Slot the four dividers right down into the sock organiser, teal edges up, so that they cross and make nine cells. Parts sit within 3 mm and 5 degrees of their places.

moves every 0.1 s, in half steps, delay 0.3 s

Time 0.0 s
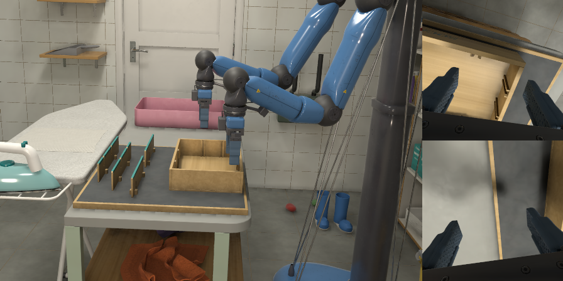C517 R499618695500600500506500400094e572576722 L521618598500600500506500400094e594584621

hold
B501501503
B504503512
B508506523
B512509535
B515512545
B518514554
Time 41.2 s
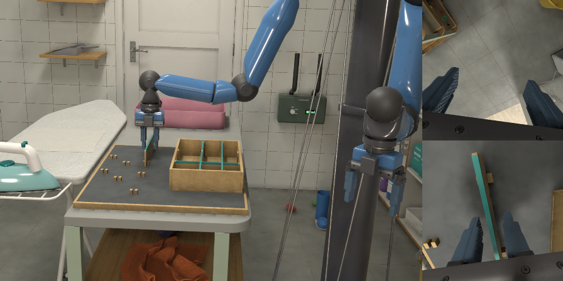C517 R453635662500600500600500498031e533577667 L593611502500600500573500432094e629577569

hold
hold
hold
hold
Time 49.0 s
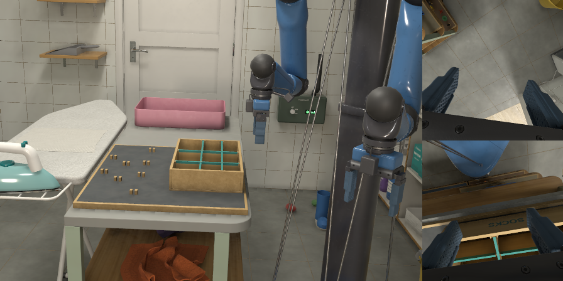C517 R544611631500600500497500400094e581577698 L593611502500600500573500432094e629577569

R500500500
hold
hold
hold
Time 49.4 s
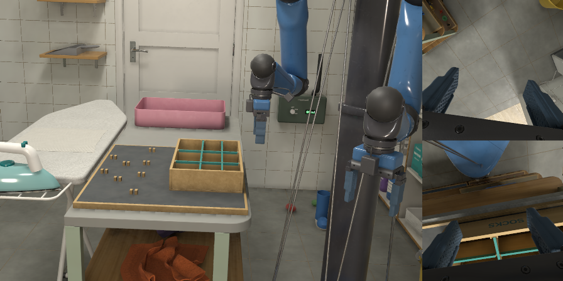C517 R544611631500600500497500400094e581577697 L594611502500600500573500432094e629577569

hold
hold
hold
hold
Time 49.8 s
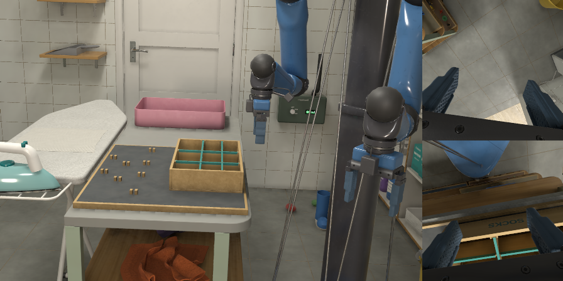C517 R544611631500600500497500400094e581577697 L594611502500600500573500432094e629577569

done
